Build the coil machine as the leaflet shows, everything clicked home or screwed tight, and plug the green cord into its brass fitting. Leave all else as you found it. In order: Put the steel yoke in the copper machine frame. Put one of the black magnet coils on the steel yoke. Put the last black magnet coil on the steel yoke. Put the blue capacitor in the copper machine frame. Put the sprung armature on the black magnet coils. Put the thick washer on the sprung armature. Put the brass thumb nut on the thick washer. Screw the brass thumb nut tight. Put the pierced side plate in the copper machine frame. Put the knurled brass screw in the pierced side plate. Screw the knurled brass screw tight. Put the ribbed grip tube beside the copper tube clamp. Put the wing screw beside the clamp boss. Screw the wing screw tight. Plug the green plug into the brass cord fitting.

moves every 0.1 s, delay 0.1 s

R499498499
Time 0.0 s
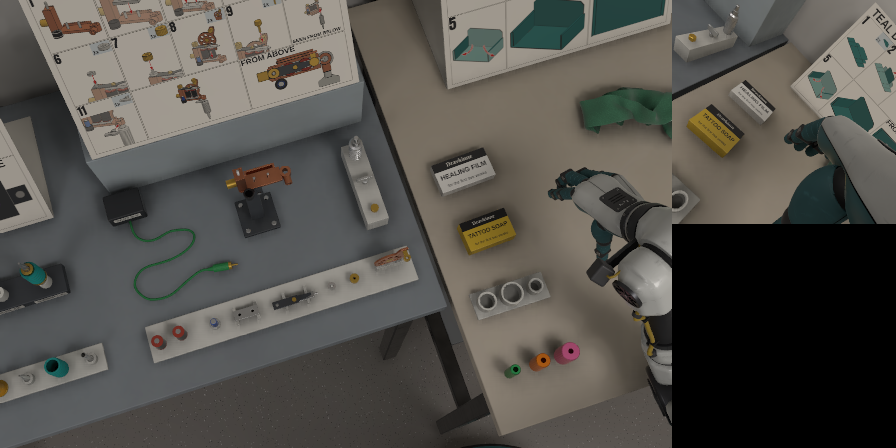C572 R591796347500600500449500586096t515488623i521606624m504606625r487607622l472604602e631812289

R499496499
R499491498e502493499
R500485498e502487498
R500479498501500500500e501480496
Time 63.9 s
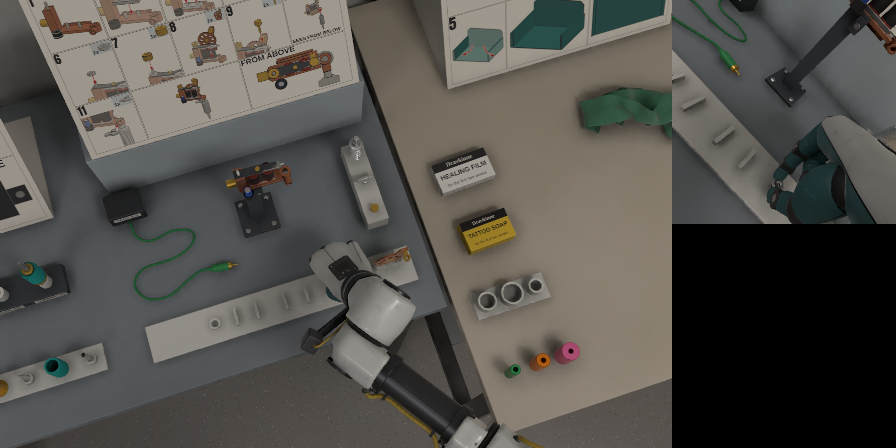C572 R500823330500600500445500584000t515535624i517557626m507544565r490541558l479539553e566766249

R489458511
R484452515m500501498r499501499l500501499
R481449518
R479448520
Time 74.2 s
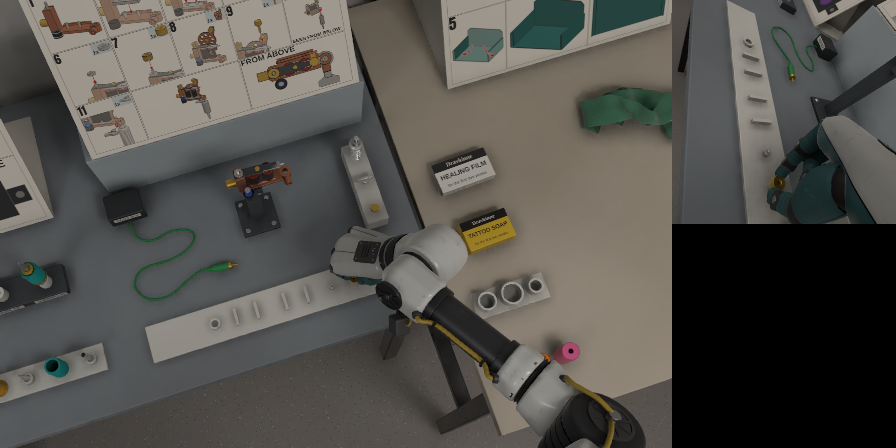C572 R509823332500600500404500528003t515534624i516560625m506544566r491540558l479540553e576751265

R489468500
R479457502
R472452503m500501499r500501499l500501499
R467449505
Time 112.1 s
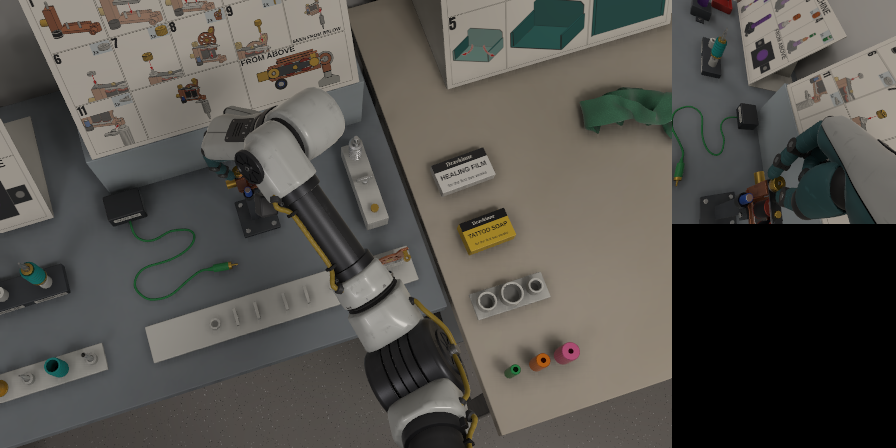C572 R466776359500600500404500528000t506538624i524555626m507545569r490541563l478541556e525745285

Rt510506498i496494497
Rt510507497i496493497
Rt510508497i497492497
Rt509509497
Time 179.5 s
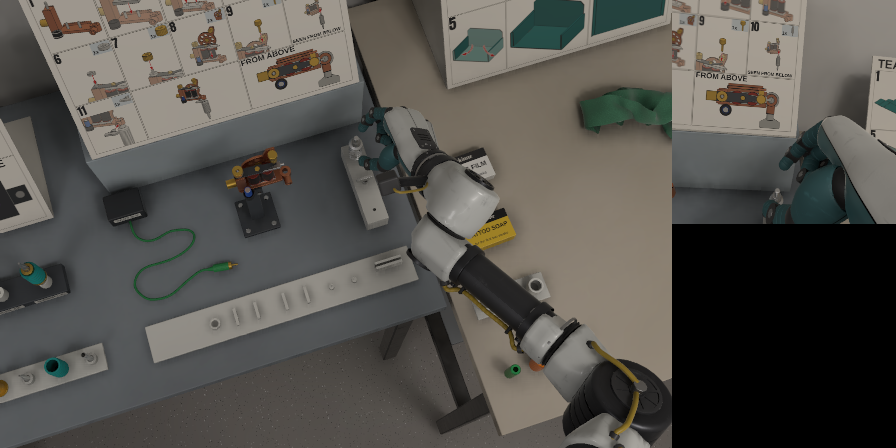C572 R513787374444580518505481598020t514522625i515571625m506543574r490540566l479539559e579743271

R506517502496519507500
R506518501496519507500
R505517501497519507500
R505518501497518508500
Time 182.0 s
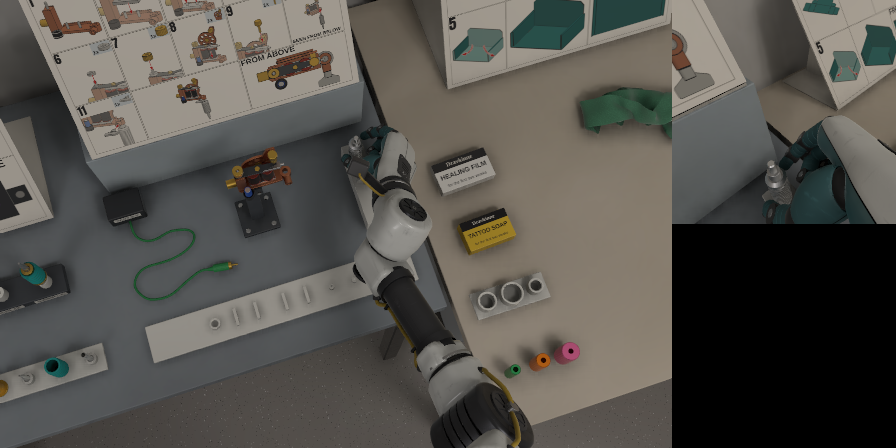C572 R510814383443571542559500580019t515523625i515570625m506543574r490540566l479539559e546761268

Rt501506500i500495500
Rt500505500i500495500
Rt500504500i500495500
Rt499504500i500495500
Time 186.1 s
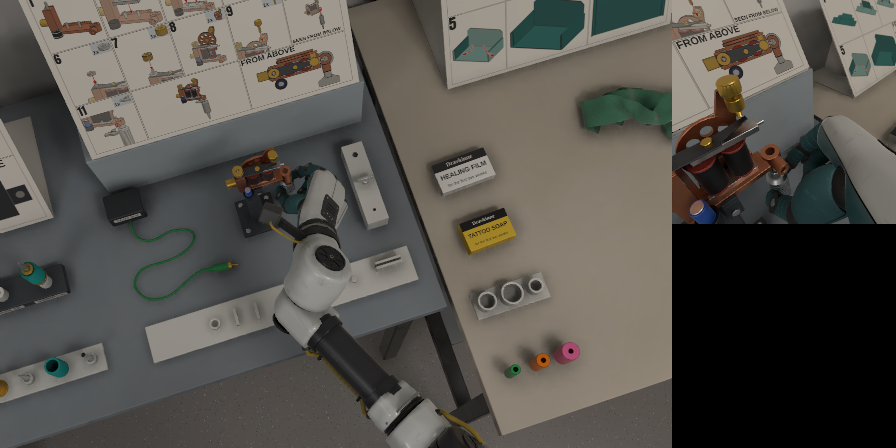C572 R483803364446572543560496580007t515532624i515563625m507545563r490543556l478542551e539770256

R500491499
R500492499
R500494499
hold
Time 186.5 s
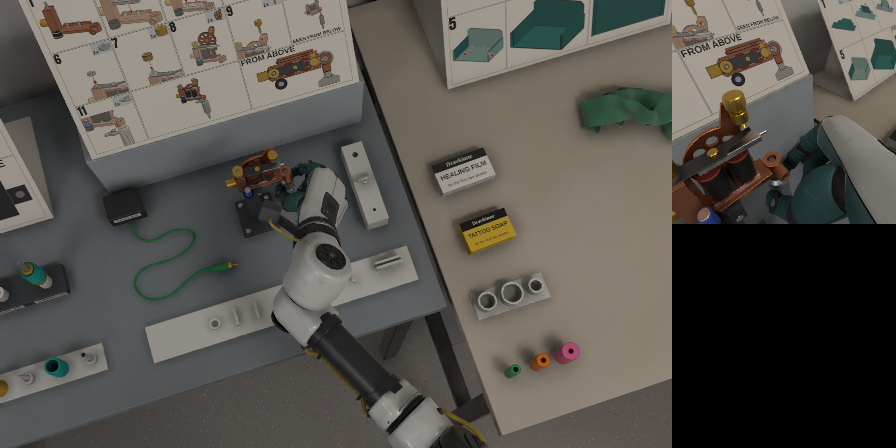C572 R483800364446572543560496580007t515532624i515563625m507545563r490543556l478542551e540770256

hold
R499497498t502519494i503480493
Rt503527489i505472487
R499496498t504528489i506471487
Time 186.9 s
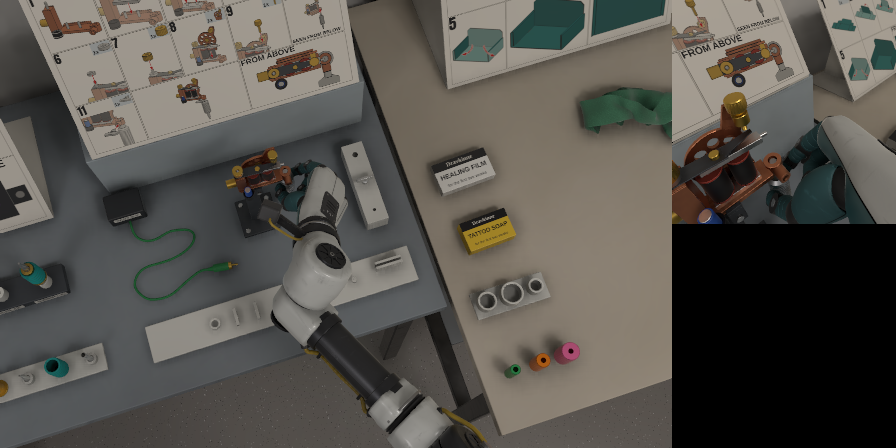C572 R483800363446572543560496580007t515532624i515563625m507545563r490543556l478542551e540770256

R500494498t504529488i506470486
R499492498
R500491499
R500490498
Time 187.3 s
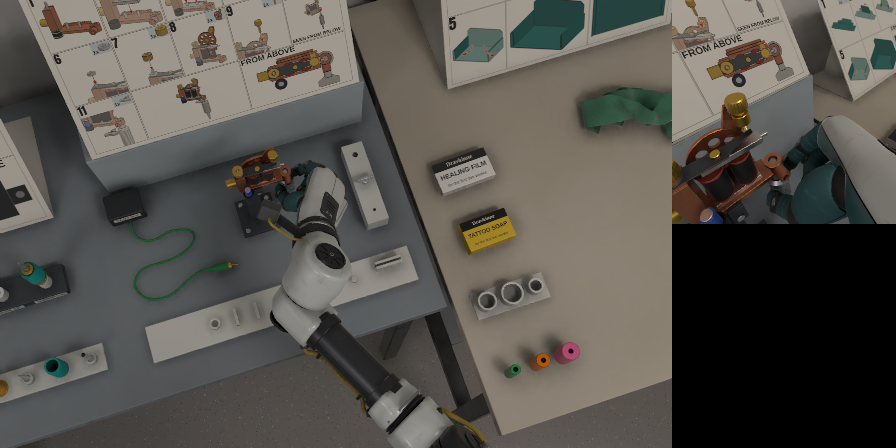C572 R483800363446573543560497580006t514532624i515563625m507544563r490543556l478542551e540770256

R500489498
hold
R500490498
hold
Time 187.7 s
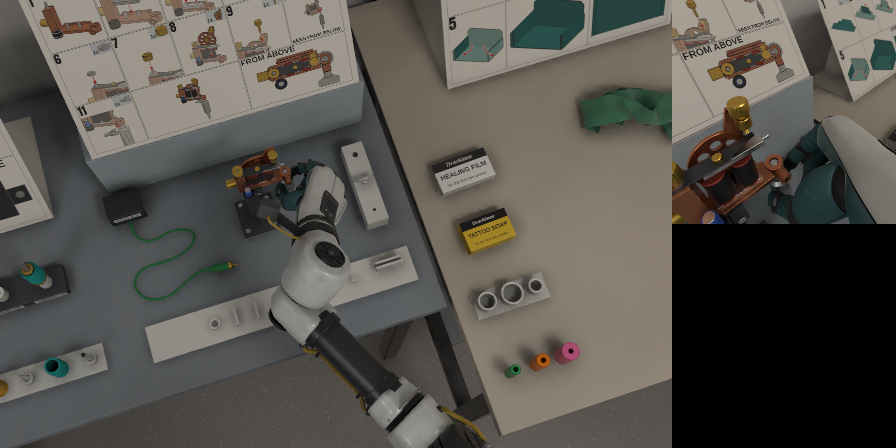C572 R483799364446573543560497580006t513532624i515563625m507544563r490543556l478542551e540770256

Rt508529488m500501500
hold
Rt506529487i506471487
hold
R500494497t503516495i503484495
R500499497t501500500i500499500
R501501497t501497500i500502500
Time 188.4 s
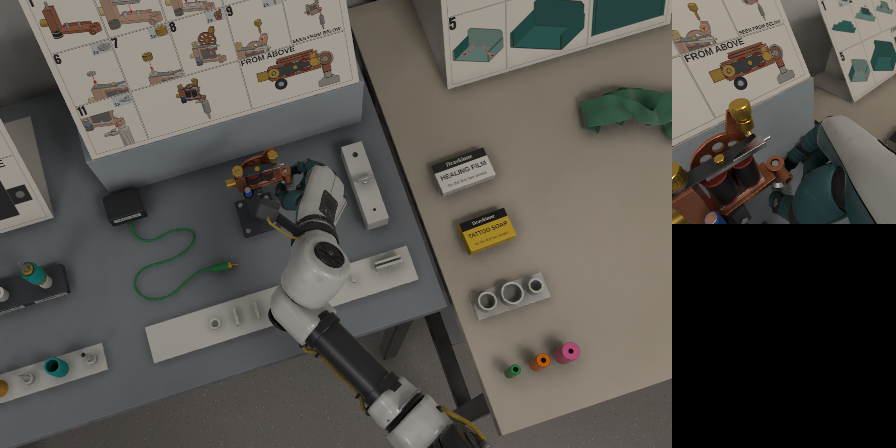C572 R482798364446572544560496580008t511532624i515564626m507545562r490543556l478542551e540770256

R501504497t501495500i500503499
R503502497t501490500i500507499m500500502r500499502l500499501
R506498495t502492500i500508499m500498506r501496504l501497503
R509492493t502495500i500505500m500498507r500499505l500499504
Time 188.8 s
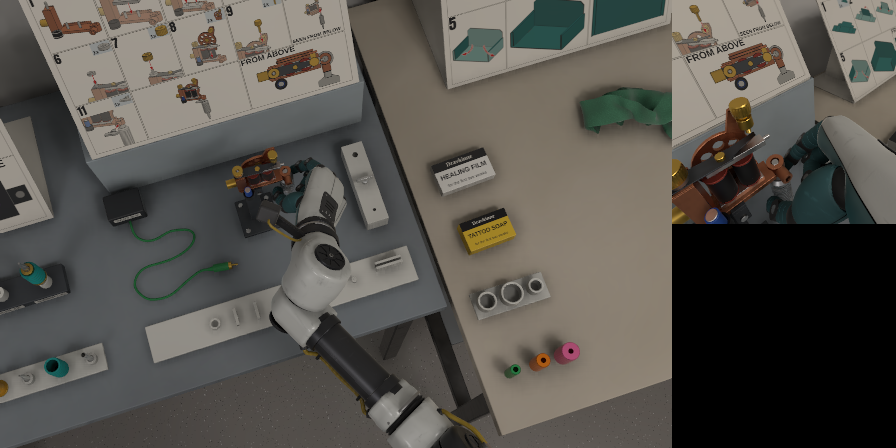C572 R483798363446572544559496580020t513523624i515571625m507545565r490542557l478541552e541770256

R509489491t502499500i500500501m500499508r500499503l501499503
R510487491500499499500t501506501i500490501m500500507r500500507l501499506
R511488492499498496500t501505500i501489500
R511490494499495491500t500505500i500494500
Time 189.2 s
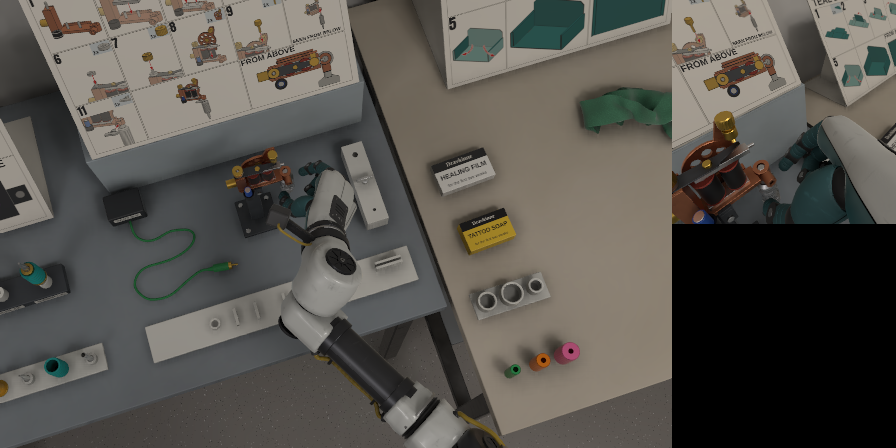C572 R488794360447573543558495581014t515526625i515565626m507543574r490540565l479539558e547769255

R511495497498493487500t500505500i500497500
R511498500497491484500
R511500501496491482500t500500499i500498500
R510500502497490482500t500505498i501493498m500500499r500500499
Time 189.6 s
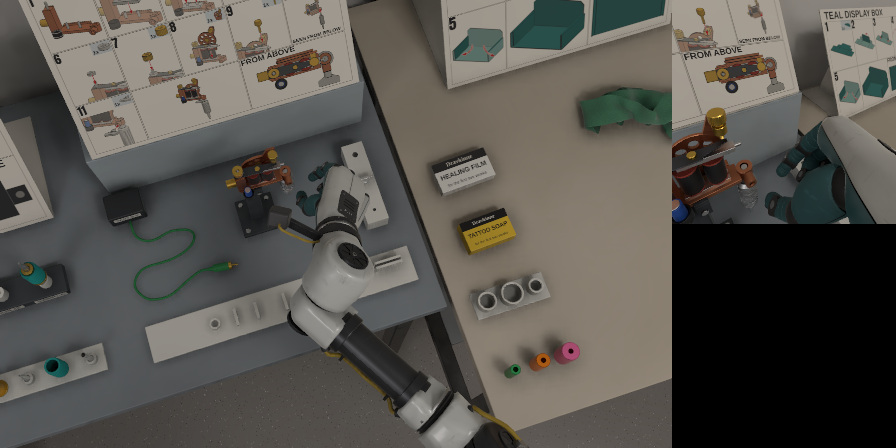C572 R493794360459584535547487587008t515530624i515563626m507543575r490541566l479539559e550767258

R509501502497490482500t500501500i500499500r500499500
R509501503497490482500i500501500
R509502504497490482500
R510503504496490482500m499500501
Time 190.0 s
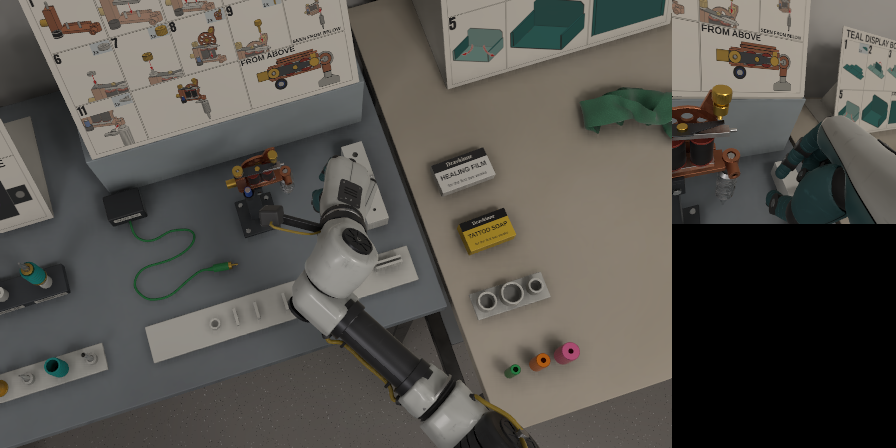C572 R497796361477594526531481593006t515531624i516561625m507544574r490540566l479539559e550766261

R509503505496490482500r500501500
R509503506497490482500
R508504507497490482500
R508504507497490482500
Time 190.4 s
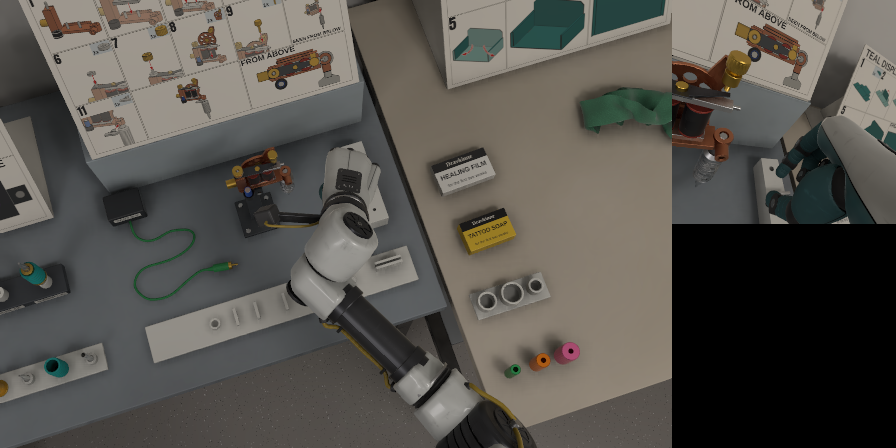C572 R502798363498598520512481597007t515531624i516562625m506544575r490540566l479539559e547764264

R508505507497491482500
R508506507497491482500
R507506507497490482500
R507506507497490482500
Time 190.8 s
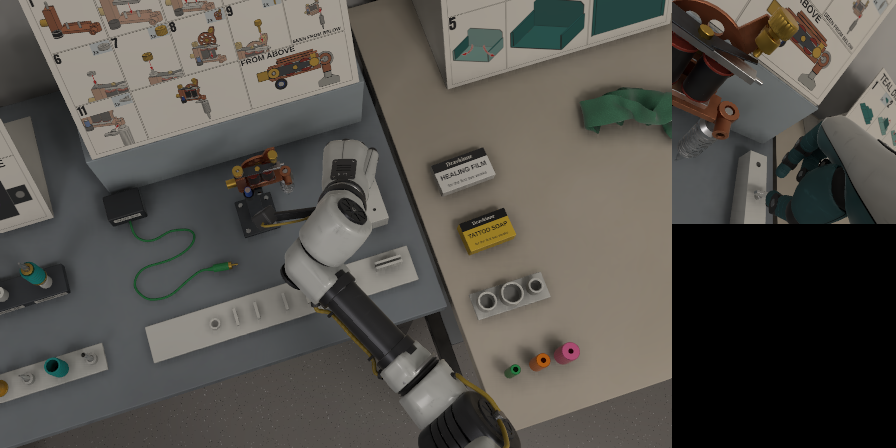C572 R506801366519597516495484599007t515531624i516562625m506544575r490540566l479539559e541763266

R507507507497490481500
R506508507497490482500
R506508507497490482500
R506508506498491484500
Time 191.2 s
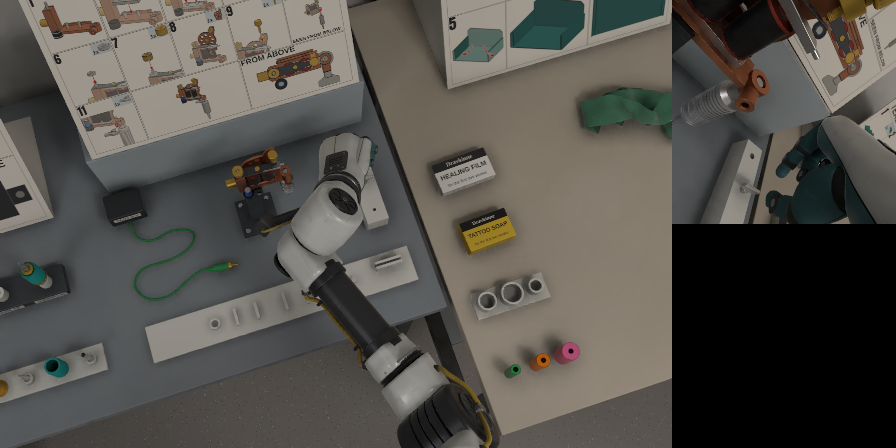C572 R509804370541590516478493597007t515531624i516562625m506544575r490540566l479539559e535762268

R505508505498492486500
R504510503498494489500
R503511502499496492500
R502510500500498496500
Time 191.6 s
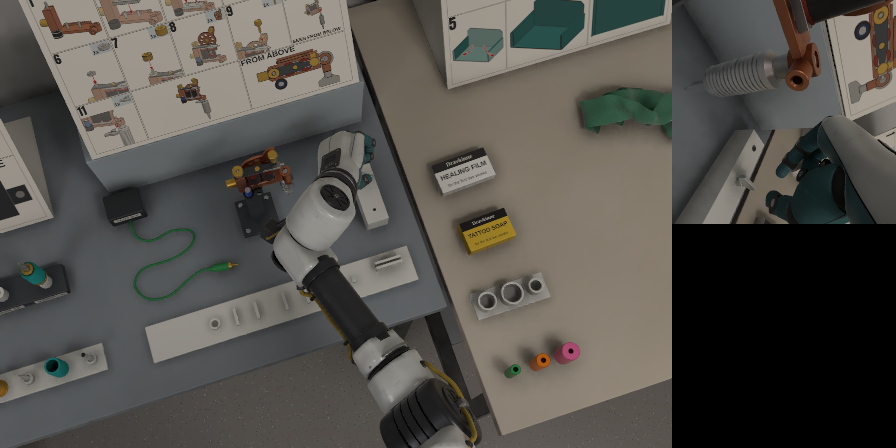C572 R512809372554582518469500595007t515531624i516562625m506544575r490540566l479539559e530761269

R500505499
hold
hold
hold
R501505498
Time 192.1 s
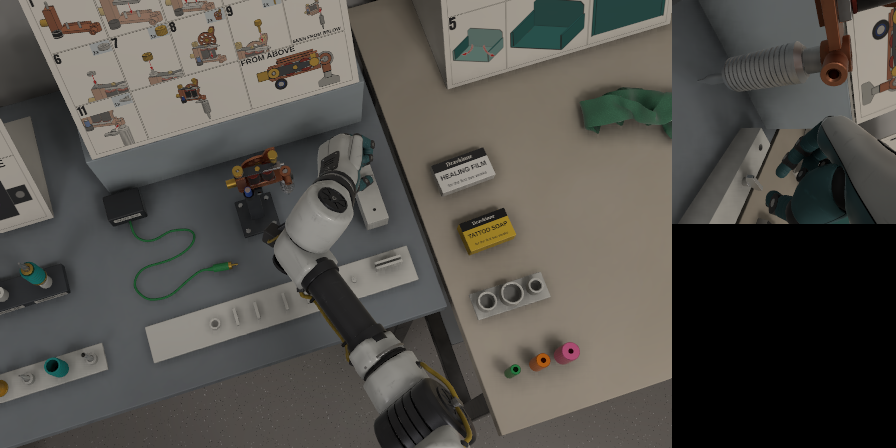C572 R512810372555582518468500595007t515531624i516562625m506544575r490540566l479539559e529761269

R501512498
R501517498
R500514499
R500508499
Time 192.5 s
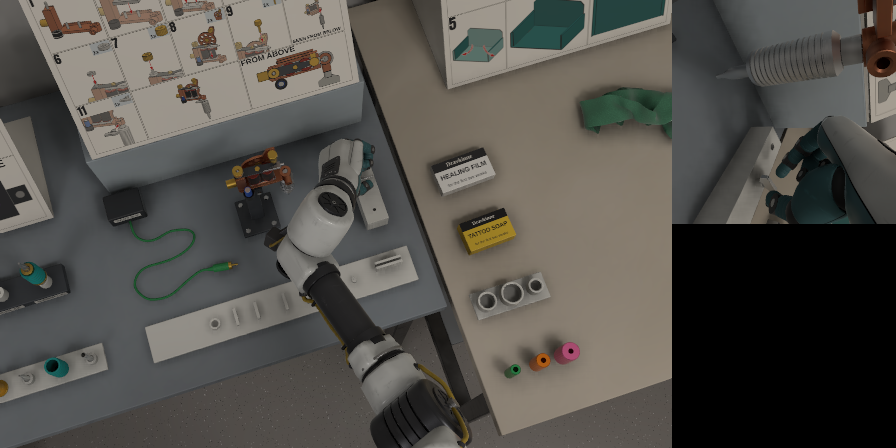C572 R512817372555582518468500595007t515531624i516562625m506544575r490540566l479539559e527761269

hold
hold
Rt500505500i500496500
hold
Rt500505500i500495500
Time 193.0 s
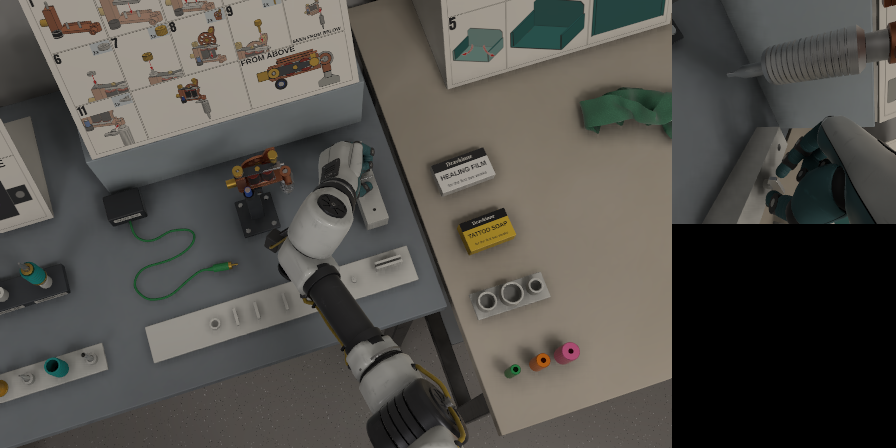C572 R512817372554582518468500595004t515533624i516560625m506544575r490540566l479539559e527761269

Rt500505500i501495500
Rt500505500i501495500
Rt500505500i501495500
Rt500502499i500498499
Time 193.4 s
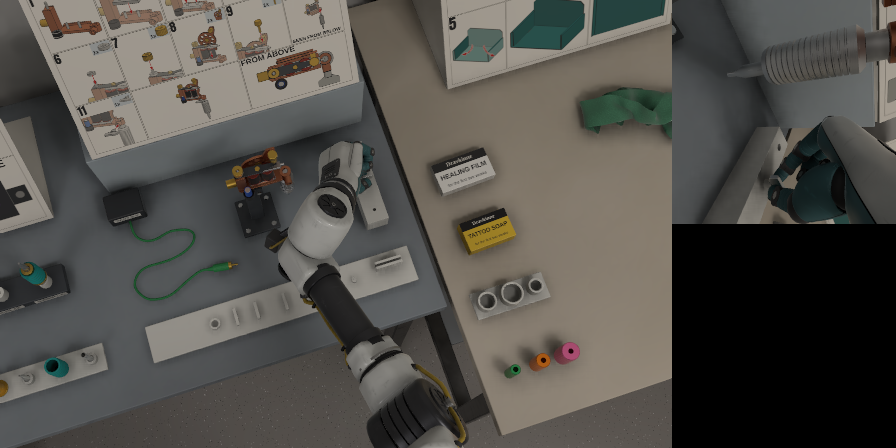C572 R512817372554582518468500595000t515538625i516555626m506544575r490540566l479539559e527761269

Rt501506497i501494497m501500498r500500499l500501499
Rt501510496i501490496m501500497r500500497l500500497
Rt502511496i502489496m500500497
Rt501511496m500500497r500500497l501500497
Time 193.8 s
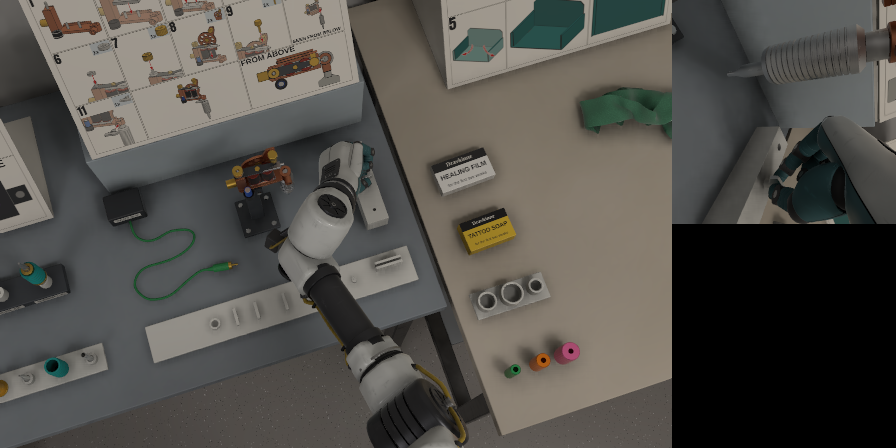C572 R512817372554582518468500595000t515539624i516554625m507544573r490540564l479539557e527761269

Rm500500497r500500497
R500493498m500500497l501501498
R500486498m500500497r500500497l500500498
R500480497501501501500
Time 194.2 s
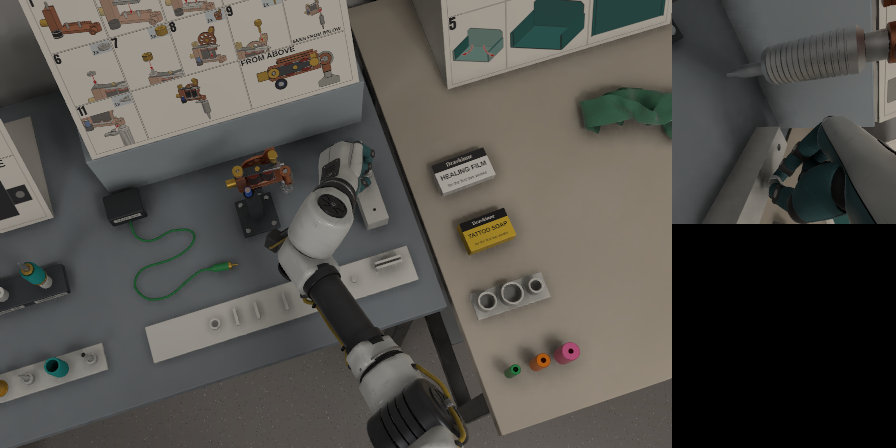C572 R512816372554582518468500595000t515540624i517554625m506544569r490540561l479540555e528762269

R499478496503502502500t501510497m500500497r500500497l500500498
R498480493506504505500
R496484491510505509500m500500497r499501498l500501498
R495488489512507511500
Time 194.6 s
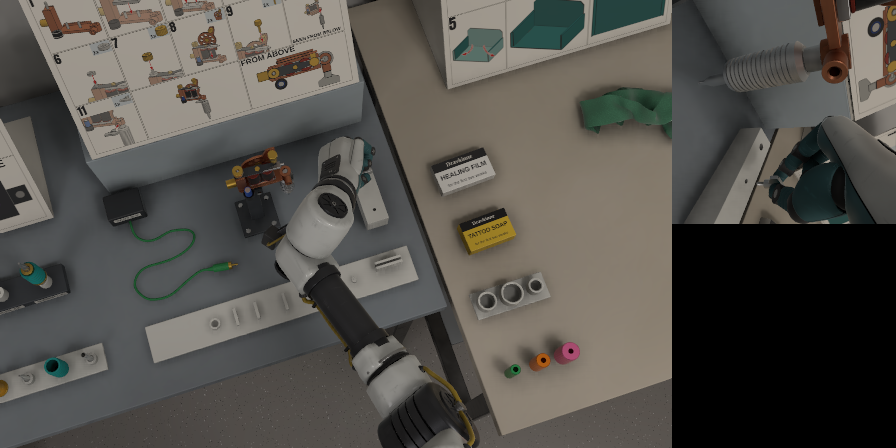C572 R511809371551583521472493596000t515539624i517554625m506544566r491540558l479540552e533764266

R494489488514508512500
R493489488514508512500m500501498r500501499l500501499
R493490487514508512500
R493490488514508512500
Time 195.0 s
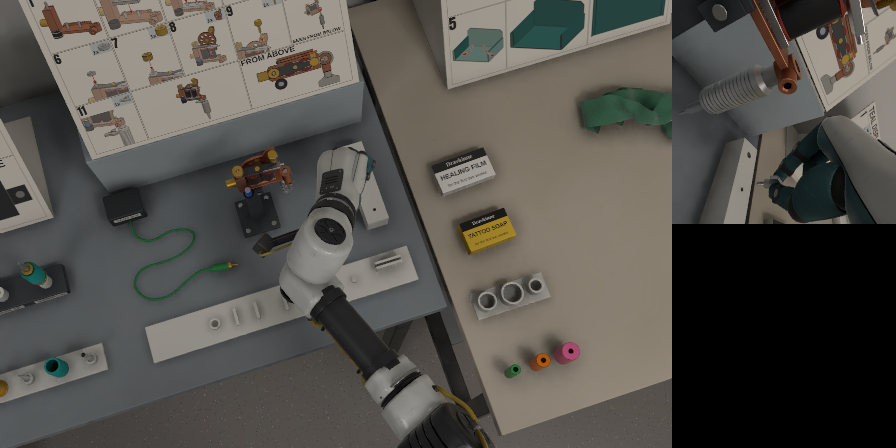C572 R508805367540586532485471595000t515540624i517554625m506544563r490541557l478541551e538768260

R493490487514508513500t502510496r500501499l500501500
R492491487515508513500
R492492487514508512500
R492492488514508512500
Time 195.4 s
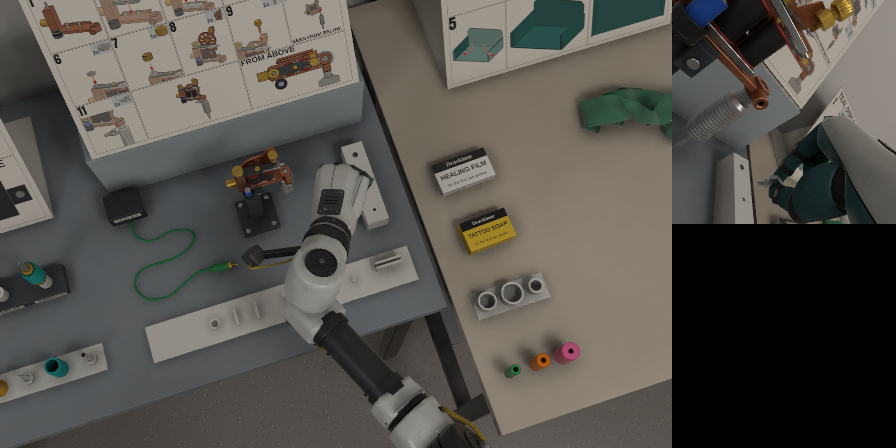C572 R505802362529584545502452588000t515539624i517554625m506545563r490542556l478542551e539771254

R492492488514508512500
R492493487514508512500
R491493487514508512500
R491493487514508513500
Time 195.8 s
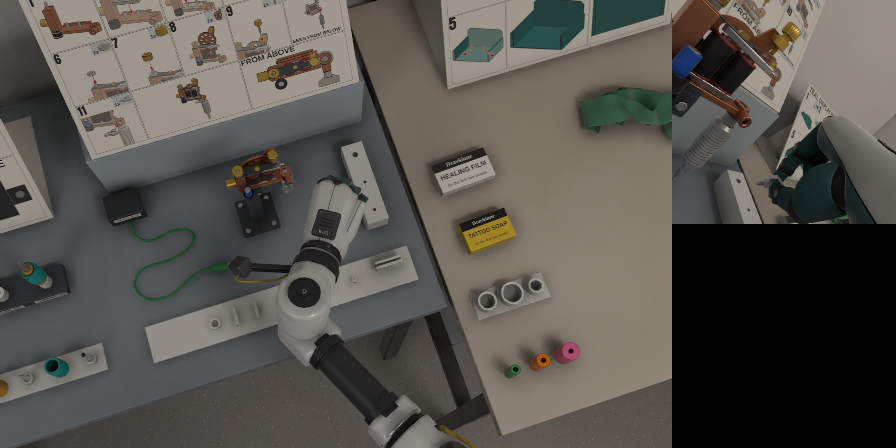C572 R501799358521579558520438576000t515539624i517553625m506545563r490542556l478542551e538773249

R490493488515508513500
R490494489514508512500
R490494489514508512500
R490493490514508513500
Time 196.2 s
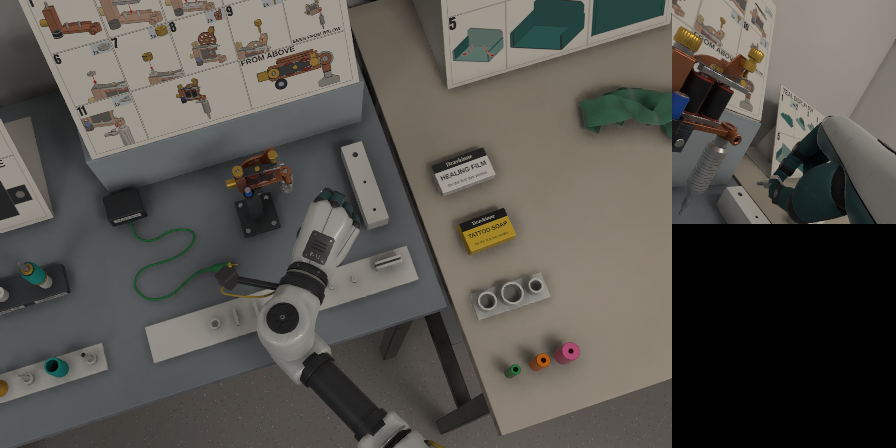C572 R497797354515569571539430560000t515539624i517553625m506545563r490542556l478542551e533774246

R489494490514508513500
R488493491514508512500
R488494490514508512500
R489494491514508512500
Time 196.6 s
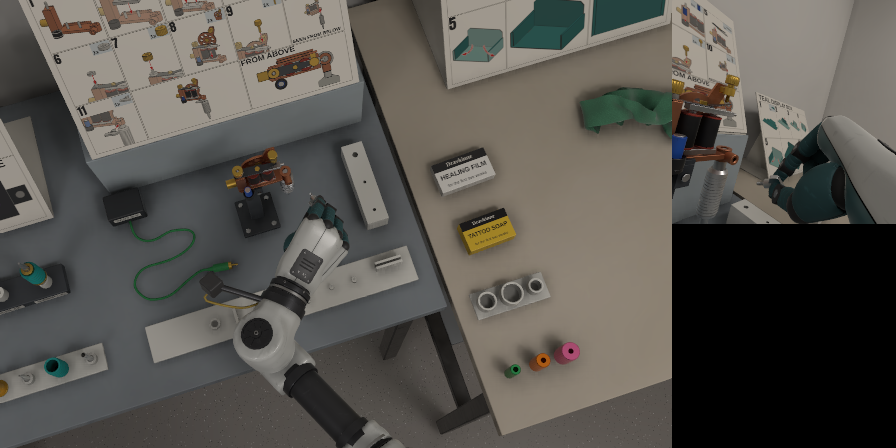C572 R493795351513557581557429541000t515539624i517553625m506545563r490542556l478542551e526774245

R489495492513507511500
R490494494512506510500
R491496496510505508500
R493496500507504506500
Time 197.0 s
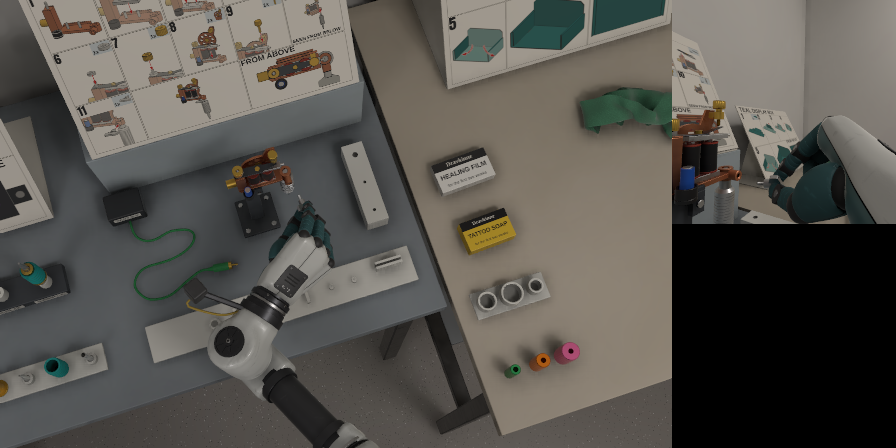C572 R489792349513544589571433523000t515539624i517553625m506545563r490542556l478542551e519773246

R493497505504503505500
R495497507502502503500
R497498504
hold
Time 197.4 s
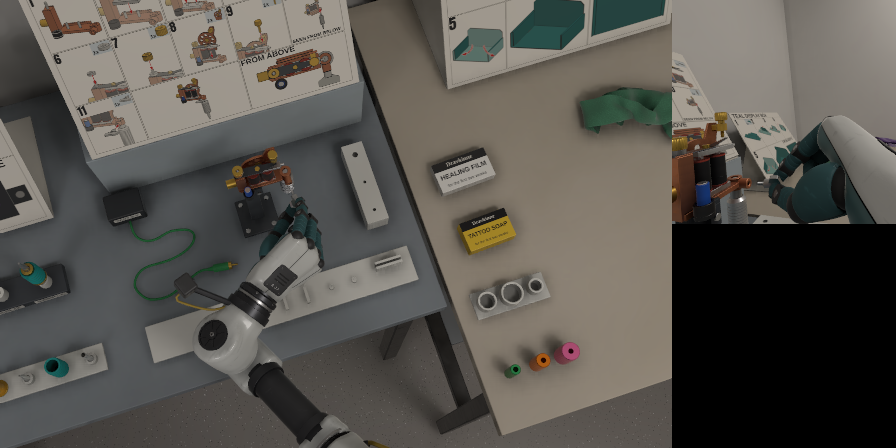C572 R487792351514539591575436516000t515539624i517553625m506545563r490542556l478542551e514770249

hold
hold
R499498499501501500500
R499499500501502500500
R498498500502503500500
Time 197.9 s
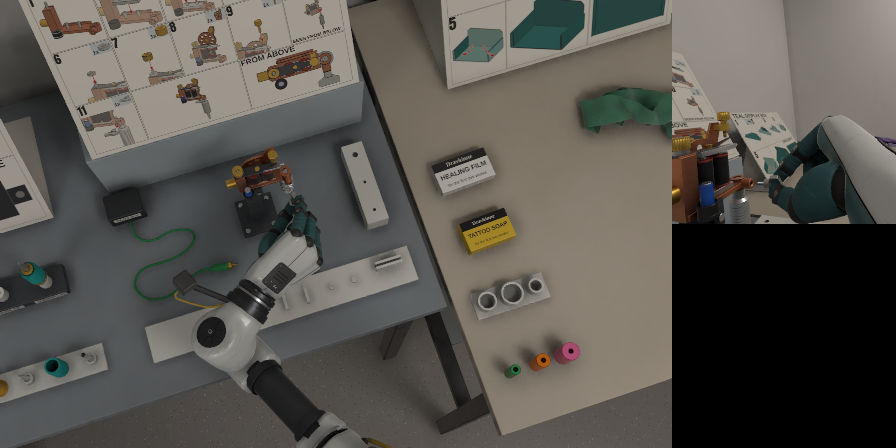C572 R486792351515539591575436515000t515539624i517553625m506545563r490542556l478542551e513770250

R498498500501503500500
R497498501501502501500
R498499502
R499498503500501500500
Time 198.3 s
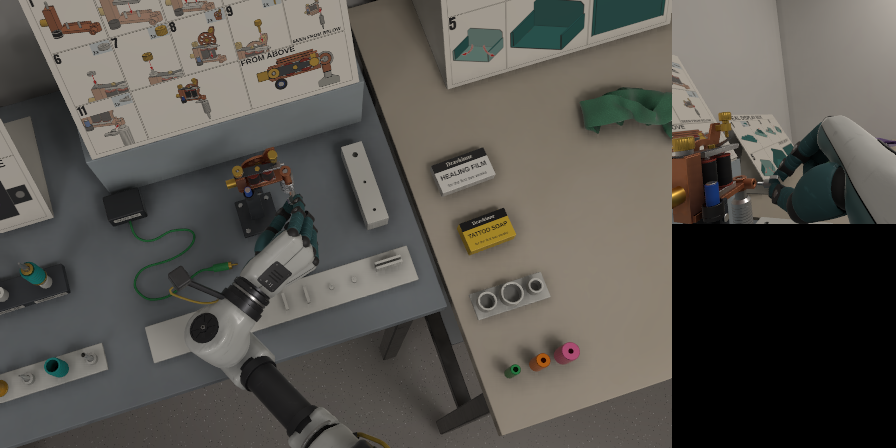C572 R486792352518538591576436512000t515539624i517553625m506545563r490542556l478542551e510768252

R499498504
R499498504
R498498504
R499498502
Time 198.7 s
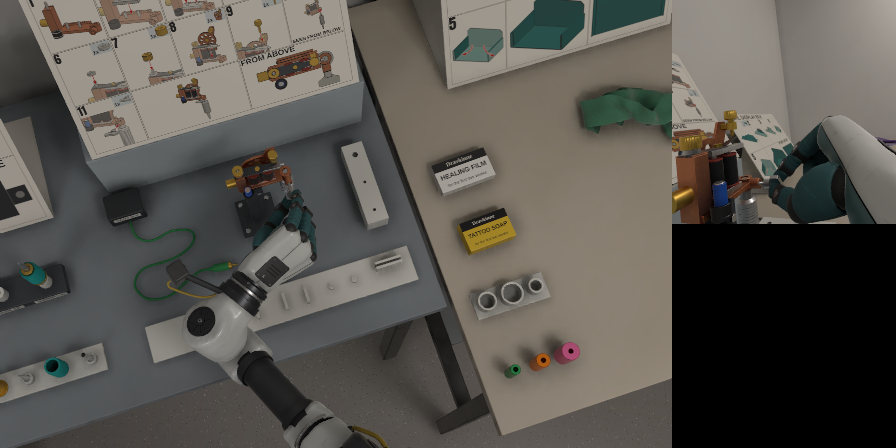C572 R485792354518538591576436511000t515539624i517553625m506545563r490542556l478542551e509766254

hold
R500498500
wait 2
R500498499t503510497r500501500
R500498498501500500500t502507498i501492497
Rt501503499i500497499r499500500
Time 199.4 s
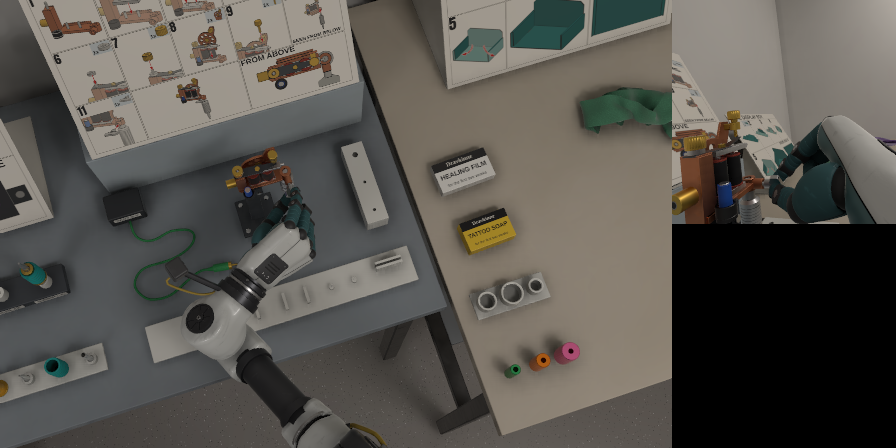C572 R485792354518538591576436511000t515539624i517553625m506545563r490543556l478542551e509766254

Rt500499500i500501500r500499500
Rt500497500i500503500
Rt500495500i500505500
Rt500482500i499519500m500499505r500498503l501498502
